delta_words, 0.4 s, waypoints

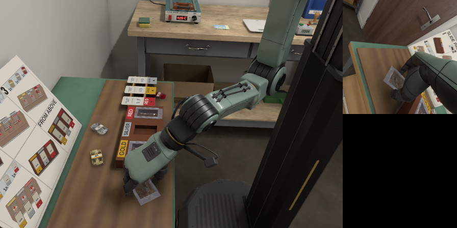R -46 579 437, -14 96 22, -85 0 -53, 35, tips 20 19 149, 20 93 150, 8 52 89, -13 49 80. Base. Camera 613, 3 61 79, 100 -5 0

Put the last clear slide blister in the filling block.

R up 5 close 3t500503499i500497499m500500497r500500496
